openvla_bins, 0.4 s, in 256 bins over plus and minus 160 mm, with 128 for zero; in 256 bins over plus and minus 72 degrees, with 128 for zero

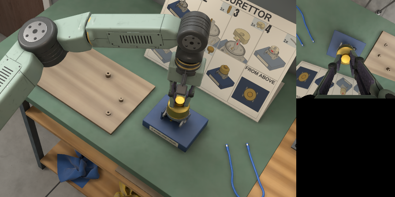R 86 0 1110, -6 60 80, -97 -22 9, 24. Base. Camera 1014, 6 -60 -80

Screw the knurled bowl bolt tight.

128 128 128 122 180 198 38 128 128 128
